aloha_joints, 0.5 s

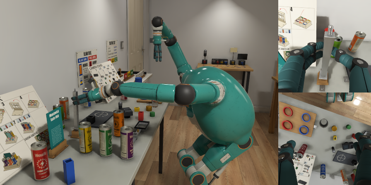R joints 20 144 64 96 -31 111 151, 323 -185 344, 0 0 -100, 0 100 0, 126, tips 0 -75 146, 12 74 147, -12 74 147. L joints 120 80 -81 85 -114 20 -54, 797 253 195, 89 -34 -30, -35 -93 0, 11, tips 0 20 144, 12 -8 146, -12 -8 146. Torso joints 287. Base. Camera 602 1391 523, -10 -96 -25, -99 10 0
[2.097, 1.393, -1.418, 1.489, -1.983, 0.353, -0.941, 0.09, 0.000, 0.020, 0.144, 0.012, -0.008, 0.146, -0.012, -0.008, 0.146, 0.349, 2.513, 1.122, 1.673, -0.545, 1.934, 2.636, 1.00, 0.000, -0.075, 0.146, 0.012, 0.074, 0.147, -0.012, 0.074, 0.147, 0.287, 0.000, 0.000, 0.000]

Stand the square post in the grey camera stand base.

[2.223, 1.393, -1.446, 1.481, -1.869, 0.430, -1.010, 0.00, 0.000, -0.017, 0.123, 0.012, 0.021, 0.128, -0.012, 0.022, 0.129, 0.350, 2.514, 1.123, 1.671, -0.545, 1.935, 2.636, 1.00, 0.000, -0.075, 0.146, 0.012, 0.074, 0.147, -0.012, 0.074, 0.147, 0.286, 0.000, 0.000, 0.000]
